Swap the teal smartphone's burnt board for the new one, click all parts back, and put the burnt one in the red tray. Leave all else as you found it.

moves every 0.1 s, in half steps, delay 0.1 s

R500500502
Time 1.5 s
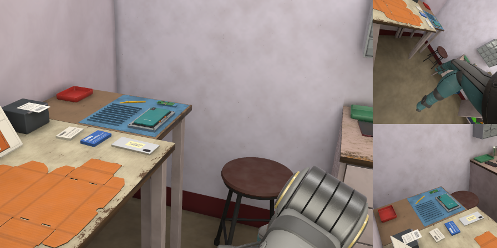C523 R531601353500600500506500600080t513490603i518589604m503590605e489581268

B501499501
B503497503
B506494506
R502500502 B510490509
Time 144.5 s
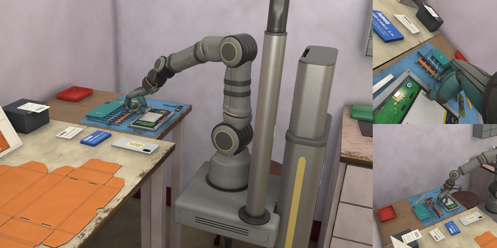C523 R457640598497600497406498534005t514526591i515552591m505537562e537566543

R471514552
R484510528
R494504511
hold
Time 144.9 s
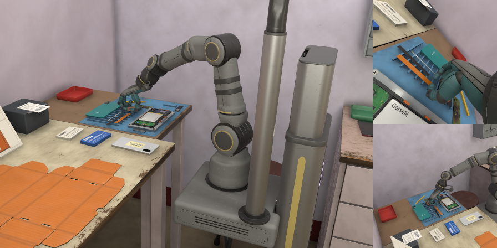C523 R451643608497600497407498536005t514526591i515552591m505537562e528568550

hold
hold
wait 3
R500508500
R500516500
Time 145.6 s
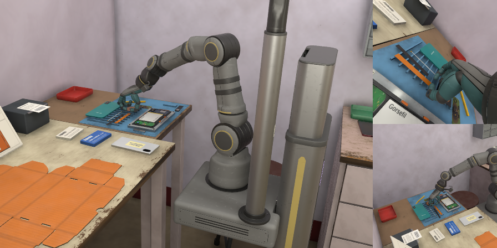C523 R451643609497600498407498536005t514526591i515552591m505537562e528568550

R500522500
R500518500
R500512500
hold
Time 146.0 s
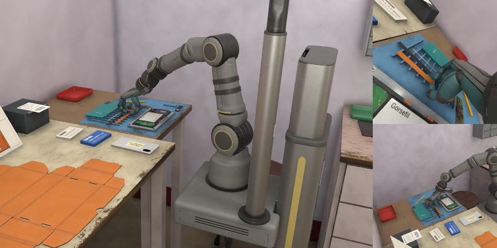C523 R451646609497600498407498536005t514526591i515552591m505537562e527568551

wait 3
Rt500502500i500498500
Rt500504500i500495500
hold
Rt501503500i501495500
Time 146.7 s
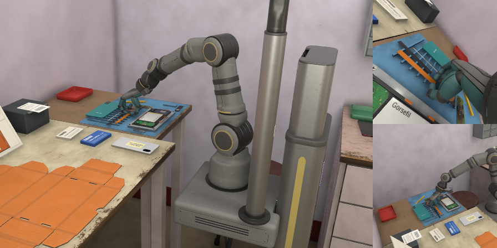C523 R451646609497600498407498536002t514529590i515549592m505537562e527569551

Rt500499500i500499500
Rt501501498i501498498m500500499
Rm500500497
Rt500503499i500497499
Rm500500497
Rm500500497
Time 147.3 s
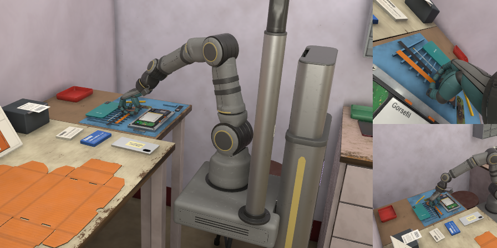C523 R451646609497600498407498536001t515528590i516548591m505537560e527569551

hold
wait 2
R500500502
R500498502
R500496502
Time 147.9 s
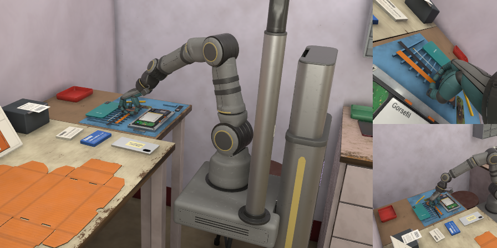C523 R451646609497600498407498536001t514528590i515548592m505537557e527569551

R498492502497500503500
R498486502493500504500
R498480502491500504500
R500474502489500505500
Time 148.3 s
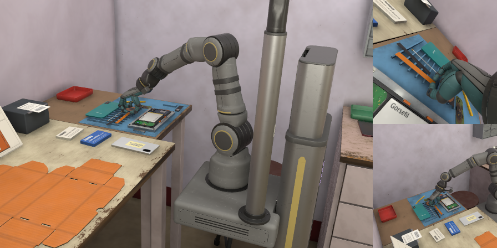C523 R451645609495600496407497536001t514528590i515548592m505537557e527569551

R500470502489500505500
R500470502489500505500
R500478500
R500488500494500501500
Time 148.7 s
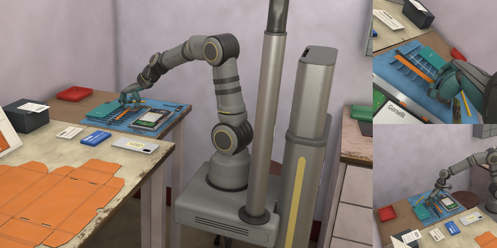C523 R451640609493599490407497536001t514528590i515548592m505537557e528568551

hold
hold
hold
R525494503498500500500
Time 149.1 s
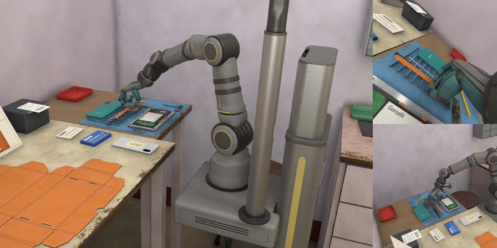C523 R451639609493599488407498536001t514528590i515548592m505537557e528568551

R552490505
R582488508496502501500
R599492511496502501500
R605498510494502501500
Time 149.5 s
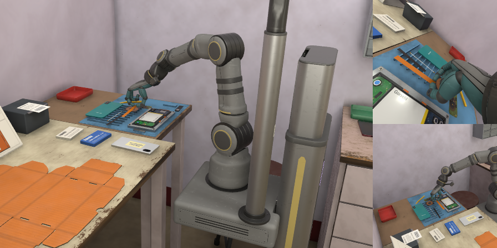C523 R459638609492599487407498537001t514529590i515548592m505537557e531568550

R598504509
R573514506496500501500
R542522505
R519520504
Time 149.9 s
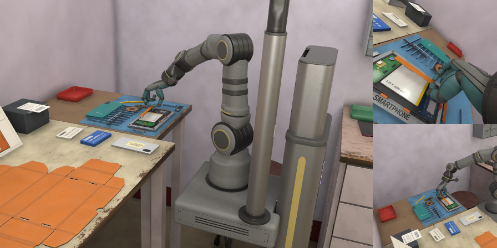C523 R472638610491599485407497537001t514529590i515548592m505537557e537567546

hold
hold
hold
hold
R498500500
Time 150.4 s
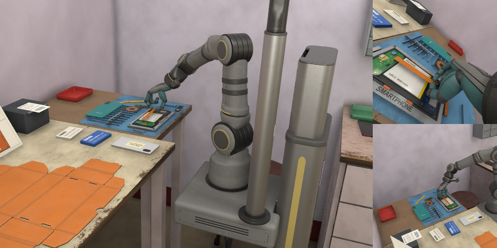C523 R474641611491598485407498537001t514529590i515548592m505537557e537567546

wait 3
R498508500494500501500
R498514502490502502500
R498516502
R500514502
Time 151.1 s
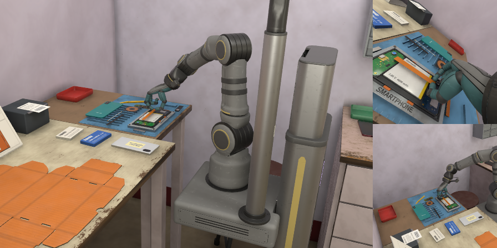C523 R474642611491598482407498538001t514529590i515548592m505537557e536567547

hold
hold
hold
hold
Rt501502499
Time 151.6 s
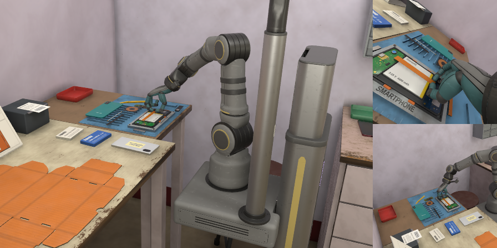C523 R474643611490598480408498538001t514529590i515548592m505537557e535567548

Rt500501500i500499500
Rt500499500i500501500
Rt500498500i500502500
Rt500497500i500503500
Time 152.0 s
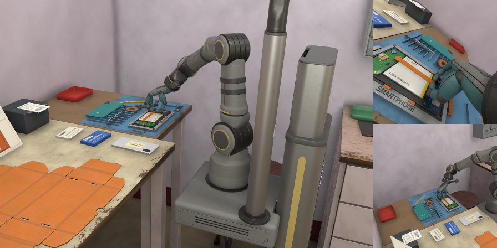C523 R474643611490598480408498538001t514528591i515548592m505537557e535567548

Rt500498500i499504500m500500502
Rm500500504
Rm500500504
Rt500501500m500499503
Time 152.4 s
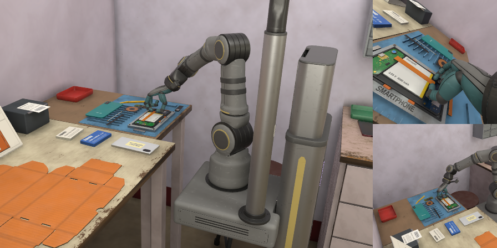C523 R474643611490598480408498538006t514526591i515552592m505537558e535567548

R498496500m500500502
R498490500
hold
hold
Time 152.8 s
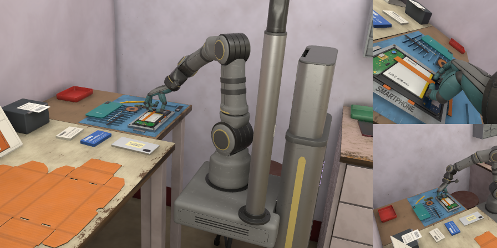C523 R474643611490598480408498538005t514527591i515553592m505536561e535567548

Rm500500501
hold
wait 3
R499500488503498497500
R498498474508496492500
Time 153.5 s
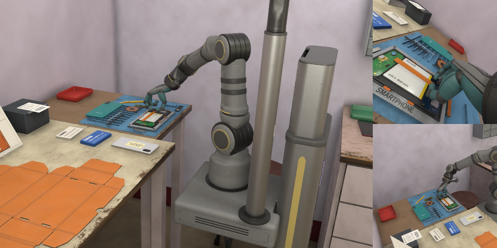C523 R474642611490598480408498538005t514527591i515553592m505536562e536567548

R496498454517494484500
R495496440521492477500
R495496440523492476500
R495498450520494481500
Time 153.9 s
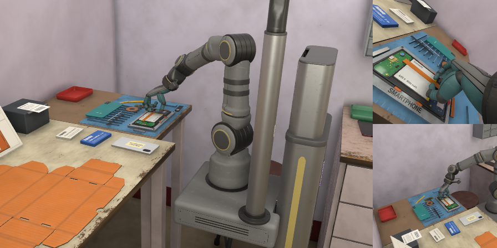C523 R474642606495599485407501536005t514527591i515553592m505536562e539566543

R497502468
R498506484507498494500
R499510494
R498512498
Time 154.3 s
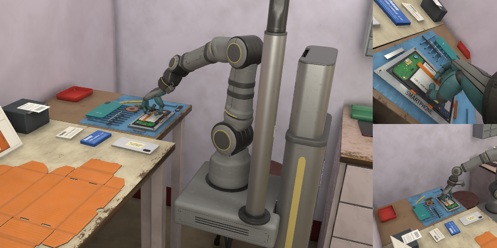C523 R474642599505600496406506534005t514527591i515553592m505536562e544566538

R498516500
R500518500
hold
hold
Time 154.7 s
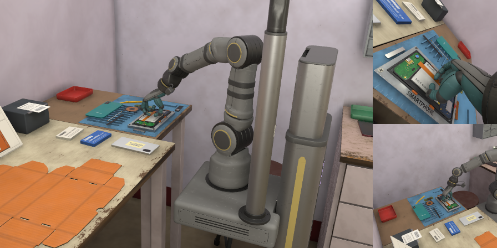C523 R474643599505600497406506534004t514527591i515552591m505536562e543566539

R502504500
R502494500
R502486500
R500482500i500501502
